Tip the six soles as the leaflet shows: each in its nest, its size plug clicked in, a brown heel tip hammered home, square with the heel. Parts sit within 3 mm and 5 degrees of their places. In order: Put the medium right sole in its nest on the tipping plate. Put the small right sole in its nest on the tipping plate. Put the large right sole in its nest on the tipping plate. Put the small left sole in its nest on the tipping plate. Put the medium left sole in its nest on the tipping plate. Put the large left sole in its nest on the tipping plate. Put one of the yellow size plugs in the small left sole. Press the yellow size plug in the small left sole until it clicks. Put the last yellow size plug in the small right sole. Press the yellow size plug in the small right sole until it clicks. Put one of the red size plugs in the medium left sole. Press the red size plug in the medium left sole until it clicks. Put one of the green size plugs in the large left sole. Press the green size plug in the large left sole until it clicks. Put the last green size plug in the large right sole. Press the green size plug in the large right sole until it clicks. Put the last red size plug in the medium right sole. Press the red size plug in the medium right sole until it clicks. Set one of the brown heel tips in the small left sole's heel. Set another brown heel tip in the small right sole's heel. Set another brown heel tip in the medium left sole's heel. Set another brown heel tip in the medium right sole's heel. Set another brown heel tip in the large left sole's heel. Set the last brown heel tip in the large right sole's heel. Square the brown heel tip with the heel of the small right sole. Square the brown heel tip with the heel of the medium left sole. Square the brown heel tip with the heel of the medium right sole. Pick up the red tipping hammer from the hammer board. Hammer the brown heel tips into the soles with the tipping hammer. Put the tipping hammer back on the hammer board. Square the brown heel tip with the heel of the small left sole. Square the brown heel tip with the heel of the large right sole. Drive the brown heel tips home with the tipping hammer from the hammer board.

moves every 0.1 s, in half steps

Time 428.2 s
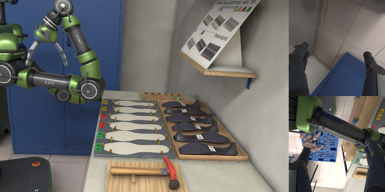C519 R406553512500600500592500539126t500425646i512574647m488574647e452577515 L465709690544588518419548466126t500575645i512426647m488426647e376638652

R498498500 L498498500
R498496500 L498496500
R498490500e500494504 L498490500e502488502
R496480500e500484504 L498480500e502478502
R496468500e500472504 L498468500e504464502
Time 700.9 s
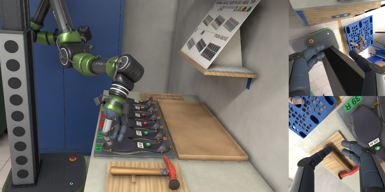C519 R486593434500600499547501588022t500480645i512519647m488519646e435544512 L415580614507590457476460412058t500539646i512463647m488463647e329546655

B514459464
B515454460
B514457463
B511467472
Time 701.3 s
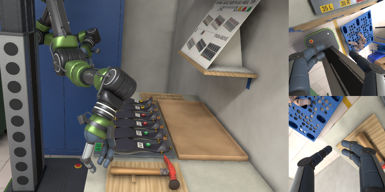C519 R478597401499600501556500583022t500480645i512519647m488519646e435544488 L428580588502591458467461414058t500539646i512463647m488463647e346546644

B506482484
hold
hold
hold
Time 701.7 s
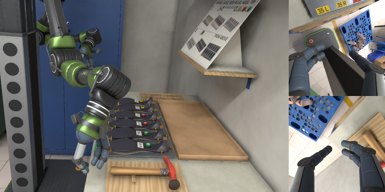C519 R475594400500600500558500582022t500480645i512519647m488519646e434544483 L428580588501590457465460415058t500539646i512463647m488463647e348546639

hold
hold
hold
hold
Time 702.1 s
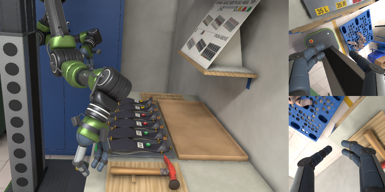C519 R476596399500600500558500582022t500480645i512519647m488519646e434544482 L428580586501591458465461415058t500539646i512463647m488463647e349546640

hold
hold
hold
hold
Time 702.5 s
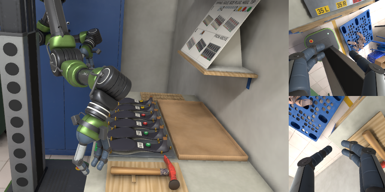C519 R476595399500600500558500582022t500480645i512519647m488519646e434544483 L428580587501591458465461415058t500539646i512463647m488463647e349546640

hold
hold
R505498528500498498500
R515496560500496496500
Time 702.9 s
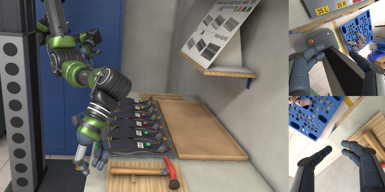C519 R476596401500600500557500582022t500480645i512519647m488519646e434544483 L428580586501591458465461415058t500539646i512463647m488463647e349546640

R526498597500492492500
R535498621500490492500
R539500637502488490500
R541500641502488490500
